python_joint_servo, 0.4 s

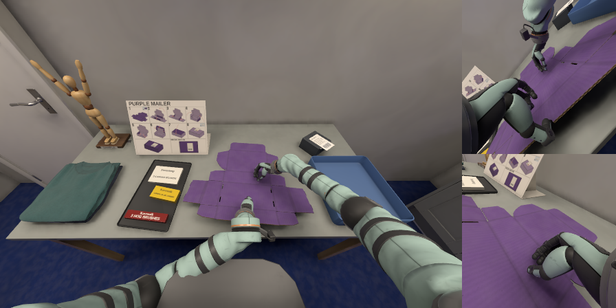R joints 43 28 -47 53 96 -49 9, 540 -132 20, -27 40 -88, 93 35 -12, 12, tips 13 27 105, 18 52 105, 3 51 105. L joints 12 -1 -56 103 4 -100 84, 334 -62 79, 9 -1 -100, -99 9 -10, 29, tips 13 -10 91, 13 -67 91, 5 -36 63. Torso joints 326. Base. Head 0 45. Camera 94 1 685, 67 0 -74, 0 -100 0
right.servo_j([0.758, 0.494, -0.813, 0.917, 1.668, -0.856, 0.163])
right.gripper.move(0.012)
right.move_thumb(0.013, 0.027, 0.105)
right.move_index(0.018, 0.052, 0.105)
right.move_middle(0.003, 0.051, 0.105)
left.servo_j([0.215, -0.022, -0.982, 1.797, 0.065, -1.750, 1.462])
left.gripper.move(0.029)
left.move_thumb(0.013, -0.010, 0.091)
left.move_index(0.013, -0.067, 0.091)
left.move_middle(0.005, -0.036, 0.063)
torso.move(0.326)
base.move(0.000, 0.000, 0.000)
head.move(0.001, 0.785)

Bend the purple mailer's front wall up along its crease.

right.servo_j([0.758, 0.478, -0.811, 0.880, 1.681, -0.862, 0.138])
right.gripper.move(0.018)
right.move_index(0.018, 0.051, 0.106)
right.move_middle(0.002, 0.063, 0.110)
left.servo_j([0.406, -0.035, -0.918, 1.822, 0.346, -1.988, 1.554])
left.gripper.move(0.025)
left.move_thumb(0.013, -0.013, 0.089)
left.move_middle(0.006, -0.036, 0.063)
torso.move(0.325)
head.move(-0.001, 0.787)
